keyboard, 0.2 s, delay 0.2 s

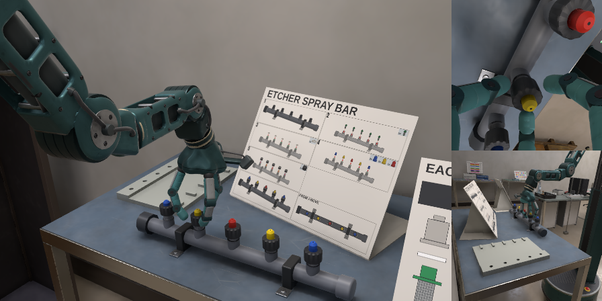R -85 464 824, -14 97 -20, -57 -24 -78, 41, tips 0 -29 152, 25 14 153, -25 14 153. Base. Camera 556, -2 37 93, 100 6 0

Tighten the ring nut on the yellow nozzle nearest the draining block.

> a1 e24 x26 thumb 0 2 0 index -3 -1 0 middle 3 -2 0
